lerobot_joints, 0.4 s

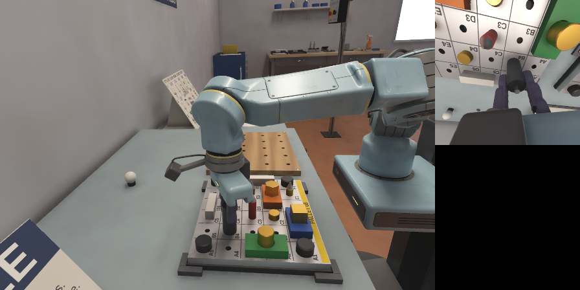R joints -71 65 -74 72 30 100 130, 535 404 57, 0 0 -100, -41 91 0, 25. Torso joints 465. Base. Camera 489 820 359, 13 -92 -38, -99 -12 -5
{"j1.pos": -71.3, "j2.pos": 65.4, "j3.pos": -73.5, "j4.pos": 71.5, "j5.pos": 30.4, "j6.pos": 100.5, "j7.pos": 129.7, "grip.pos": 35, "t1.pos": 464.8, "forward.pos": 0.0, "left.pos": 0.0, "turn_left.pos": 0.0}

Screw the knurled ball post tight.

{"j1.pos": -74.2, "j2.pos": 71.8, "j3.pos": -85.5, "j4.pos": 73.8, "j5.pos": 35.9, "j6.pos": 111.0, "j7.pos": 165.7, "grip.pos": 0, "t1.pos": 464.0, "forward.pos": 0.0, "left.pos": -0.1, "turn_left.pos": 0.0}
